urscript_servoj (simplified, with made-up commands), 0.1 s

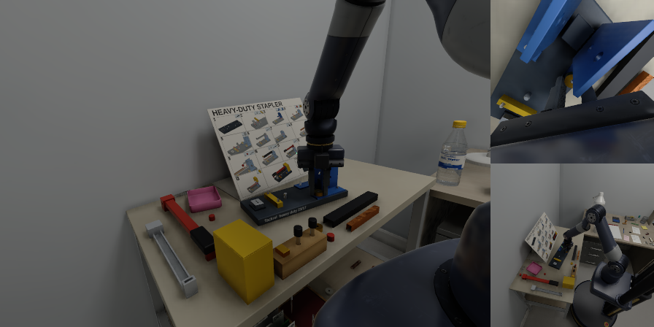R joints 13 50 92 0 37 16, 491 -96 41, 0 0 -100, -48 -88 0, 24. Torso joints 537. Camera 23 268 318, 90 -31 -31, -35 -93 -8
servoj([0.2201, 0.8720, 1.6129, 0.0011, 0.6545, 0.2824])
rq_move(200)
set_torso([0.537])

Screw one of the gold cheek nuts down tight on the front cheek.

servoj([0.2192, 0.8730, 1.6133, -0.0001, 0.6538, 0.7654])
rq_move(255)
